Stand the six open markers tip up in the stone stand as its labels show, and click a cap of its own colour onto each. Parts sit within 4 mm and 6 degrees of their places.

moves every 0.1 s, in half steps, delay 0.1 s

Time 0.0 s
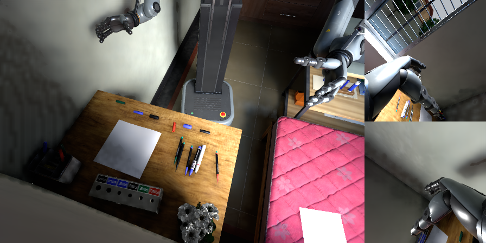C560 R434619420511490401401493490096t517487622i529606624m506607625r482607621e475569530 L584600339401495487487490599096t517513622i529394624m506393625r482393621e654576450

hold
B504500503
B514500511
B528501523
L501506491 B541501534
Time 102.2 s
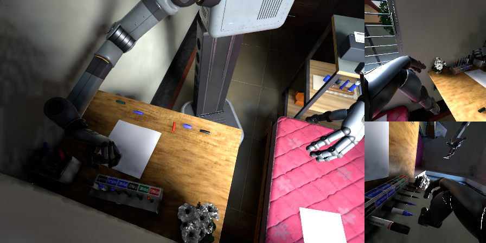C560 R439649293510552415599492507014t518525608i526567609m506544575r487540567e444616407 L590625309437577508534518592096t517513622i529394623m506393625r482393621e679573397

R540518523524478518500
R543520525524478518500
R548522528525478516500
R551522528525480516500e488476490
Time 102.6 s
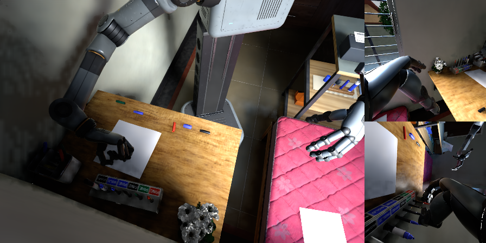C560 R449653299515569429597503524014t518525608i526567609m506544575r487540567e439609407 L590625309437577508534518592096t517513622i529394623m506393625r482393621e679573397

R555524530527480517500e489478488
R560524533527480517500
R564526538528482515500
R569526541528482515500
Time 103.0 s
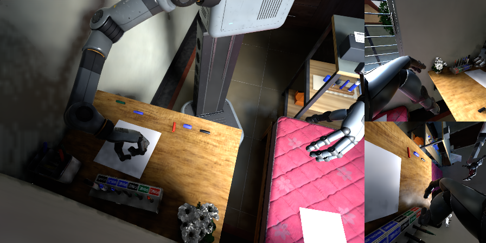C560 R461660307514583446592509539014t518525608i526567609m506544575r487540567e436603404 L590625309437577508534518592096t517513622i529394623m506393625r482393621e679573397

R573526546530482517500
R575524550530484517500
R577524554530484517500
R578522556528484515500
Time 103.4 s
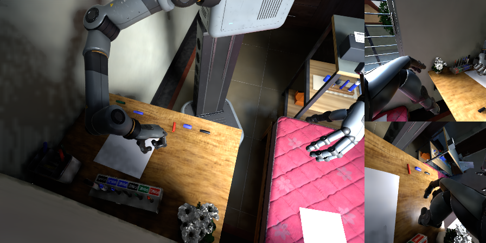C560 R477666318508594467585511552014t518525608i526567609m506544575r487540567e434598399 L590625309437577508534518592096t517513622i529394623m506393625r482393621e679573397

R578520556528484515500e509508463
R577520558527482517500e514518459
R575518557527482517500e519524455
R571518557526482519500
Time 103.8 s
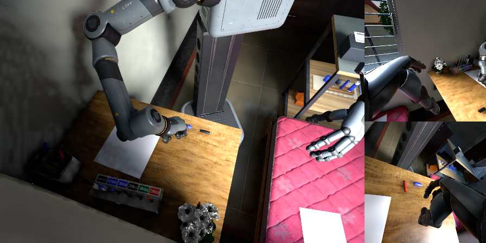C560 R493671332497599487576511565014t518525608i526567609m506544575r487540567e436599391 L590625309437577508534518592096t517513622i529394623m506393625r482393621e679573397

R566518553525480521500
R561522550523480519500
R555526544522482518500
R539528532516486515500
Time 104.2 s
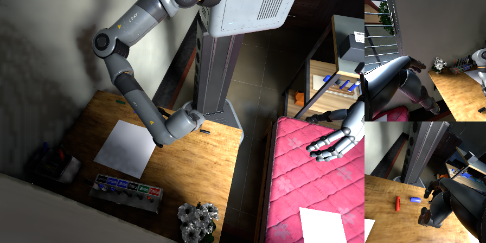C560 R507676344482598504564509577014t518525608i526567609m506544575r487540567e443606381 L591625309437577508534518592096t517513622i529394623m506393625r482393621e679573397

R523528519511492509500
R510518511505496503500
R502506504
hold
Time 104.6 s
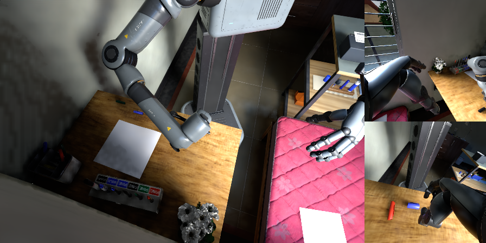C560 R511680348475596509559508581014t518525608i526567609m506544575r487540567e449612375 L591625309437577508534518592096t517513622i529394623m506393625r482393621e679573397

hold
hold
R486512508
R474526514
R479532510
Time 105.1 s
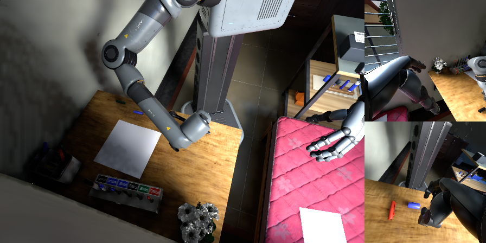C560 R510681348475597509559507581014t518525608i526567609m506544575r487540567e448612376 L591625309437577508534518592096t517513622i529394623m506393625r482393621e679573397

R493532503
R502530501
R501526498t500503500i500497499
R500520500t500505500i500494499
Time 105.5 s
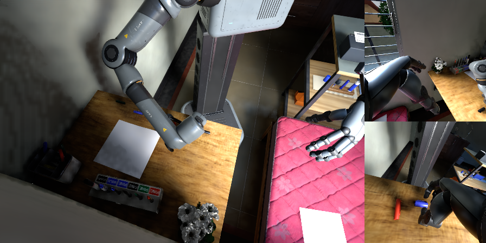C560 R507688350475596509559507581014t518525608i526567609m506544575r487540567e448613378 L590625309437577508534518592096t517513622i529394623m506393625r482393621e679573397

R500514500
Ri500495500
Ri500496501
Rt500497500i500501500
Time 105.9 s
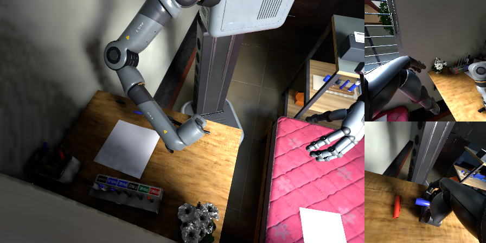C560 R507691350476597509559507581007t518530607i525562608m506544575r487540567e449614378 L590625309437577508534518592096t517513622i529394623m506393625r482393621e679573397

Rt500499499i500499499m500500499r500500499
Rt500501499i500498499m500500497r500500497
Rt500503499i500497499
Rm500500497r500500497
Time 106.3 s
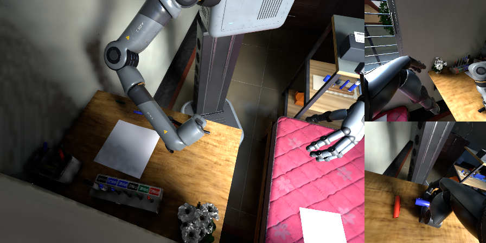C560 R507691350476597509559507581007t518529607i525560608m506544574r487540566e449614378 L590625309437577508534518592096t517513622i529394623m506393625r482393621e679573397

Rt500503500i500497500m500500497r500500497
Rm500500497r500500497
Rm500500497r500500497
Rt501504499i500496499m500500497r500501497
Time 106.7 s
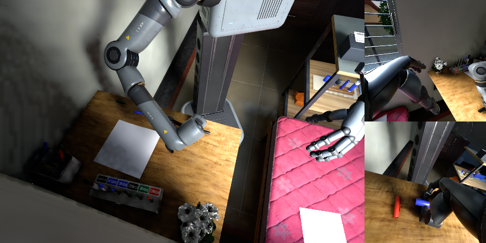C560 R507691350476597509559507581006t517530607i525560608m506544570r487540562e449614378 L591625309437577508534518592096t517513622i529394623m506393625r482393621e679573397

Rm500500497
hold
Rm500500498r500501499
R499496502
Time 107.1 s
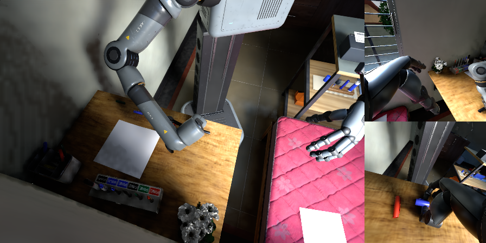C560 R507691350476597509559507581005t517530607i525559608m506544566r487541559e449614378 L591625309437577508534518592096t517513622i529394623m506393625r482393621e679573397

R499486502
R500478500
R498474499t500502499i500498499m500500501r500500501
R496466495496506500500m500500502r500500502
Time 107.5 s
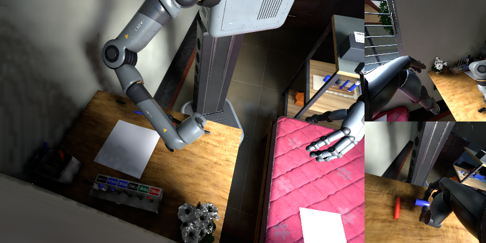C560 R507688350475597509559508581005t517530607i525559609m506544565r487542558e448613378 L590625309437577508534518592096t517513622i529394623m506393625r482393621e679573397

R490462489490514496500m500500503
R484460480485520493500e469472530
R477460473481526493500
R473462468479530492500
